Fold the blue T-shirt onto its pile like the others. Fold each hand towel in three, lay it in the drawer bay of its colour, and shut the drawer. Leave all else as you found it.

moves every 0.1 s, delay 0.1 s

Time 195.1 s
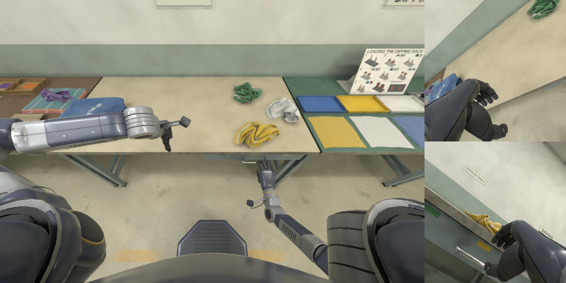C555 R561682335499557582499418557040t515519624i521574625m504574625r487575621l473577609e588621226 L454617334501600492518492402052t515487625i521419625m504420625r487419622l472418609e384552288 E500554

R499521517
R500511516500501500500
R501504508
R501501501
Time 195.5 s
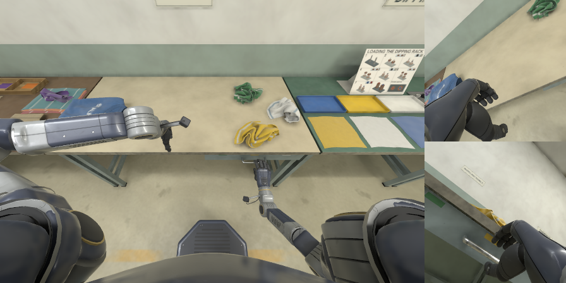C555 R561690342500552585500415552040t515519624i521574625m504574625r487575621l473577609e578628237 L455618334501600492518492402052t515487625i521419625m504420625r487419622l472418609e384552288 E500554

hold
hold
R500500501
R499502504
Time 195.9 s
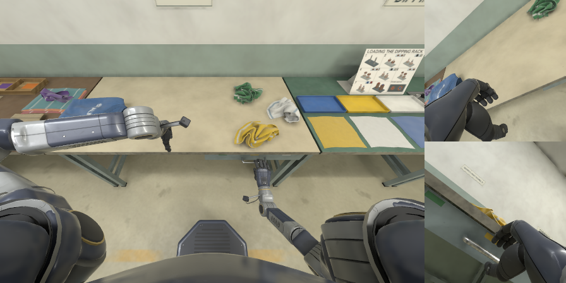C555 R561690343500553585500415553040t515519624i521574625m504574625r487575621l473577609e577628238 L455617334501600492518492402052t515487625i521419625m504420625r487419622l472418609e384552288 E500554

R499503507
R499504508
R499505508
R499505508
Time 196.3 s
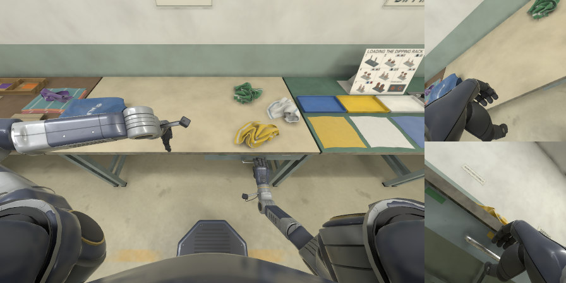C555 R561692346500553585500415553040t515519624i521574625m504574625r487575621l473577609e575629241 L455618334501600492518492402052t515487625i521419625m504420625r487419622l472418609e384552288 E500554

R499504506e492503506
R499502504499500500500e492503503
R499501502e496501501
hold
